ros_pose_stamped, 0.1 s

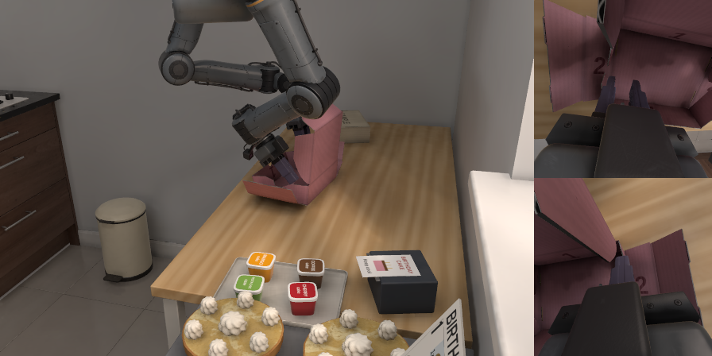R 201 7 78, 53 -38 -76, -60 -80 -3, 0. L 288 203 97, 20 -16 -97, -62 -78 0, 26. Base. Camera -83 -1285 648, 15 91 -39, 99 -17 -2
right_pose: {position: {x: 0.2009, y: 0.0068, z: 0.0784}, orientation: {x: 0.887, y: -0.302, z: 0.334, w: 0.099}}
right_gripper: {position: 0.0000}
left_pose: {position: {x: 0.2877, y: 0.2033, z: 0.0966}, orientation: {x: 0.937, y: -0.325, z: 0.120, w: 0.043}}
left_gripper: {position: 0.0260}
base: {forward: 0.0000, left: 0.0000, turn_left: 0.000}

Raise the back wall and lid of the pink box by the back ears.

right_pose: {position: {x: 0.2010, y: 0.0070, z: 0.0783}, orientation: {x: 0.885, y: -0.303, z: 0.335, w: 0.109}}
left_pose: {position: {x: 0.3071, y: 0.2180, z: 0.0941}, orientation: {x: 0.927, y: -0.322, z: 0.182, w: 0.065}}
base: {forward: -0.0002, left: 0.0000, turn_left: 0.000}
